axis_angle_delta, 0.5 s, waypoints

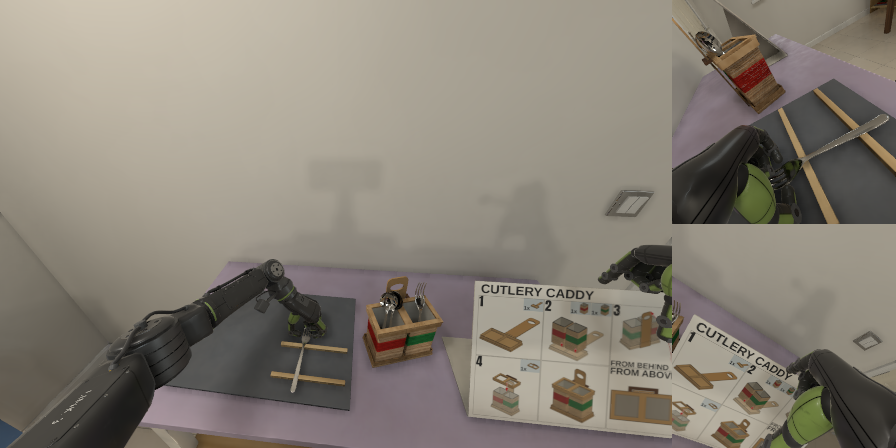R 387 -473 329, 0 0 -100, 98 -17 0, 68, tips 15 -10 124, 15 102 125, 6 43 74, -10 41 66, -21 40 59. L 522 97 4, -20 1 -98, 8 100 0, 18, tips 17 -24 107, 17 -70 108, 6 -43 74, -10 -40 66, -22 -39 59. Camera 113 0 630, 86 3 -51, 3 -100 0

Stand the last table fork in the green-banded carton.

right position: 0.0 0.0 0.0; gripper: 6.8; thumb: 0.1 0.0 0.0; index: 0.0 0.1 0.0; middle: 0.0 0.0 0.0; ring: 0.0 0.0 0.0; little: 0.0 0.0 0.0
left position: 0.0 0.0 -0.1; rotation: 0.62 -0.68 -0.40 0.1; gripper: 1.0; thumb: 0.0 -0.5 0.0; index: 0.0 0.7 0.0; middle: 0.0 0.0 0.0; ring: 0.0 0.0 0.0; little: 0.0 0.0 0.0
